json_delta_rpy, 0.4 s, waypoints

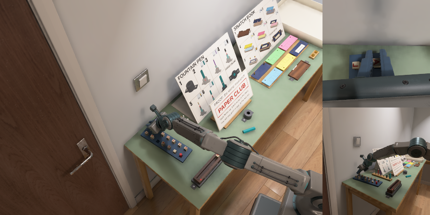R 888 -48 51, 67 -10 -74, -15 -99 0, 13. Base. Camera 350 627 1389, 33 -48 -81, -88 -47 -7

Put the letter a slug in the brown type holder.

{"arm": {"position": {"x": -37.9, "y": 3.2, "z": 48.6}, "rotation": {"roll": 1.4, "pitch": 11.3, "yaw": 8.9}, "grip": 0.00}}
